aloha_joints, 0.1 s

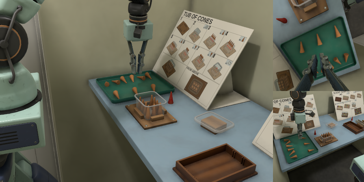R joints -20 38 21 99 -12 43 -42, 450 322 91, 0 9 -100, -100 6 0, 10. Torso joints 345. Camera 128 -667 476, 28 86 -42, 95 -31 0
[-0.346, 0.658, 0.361, 1.721, -0.212, 0.746, -0.724, 0.07, 0.345]

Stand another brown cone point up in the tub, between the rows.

[-0.425, 0.721, 0.349, 1.625, -0.212, 0.747, -0.640, 0.07, 0.345]
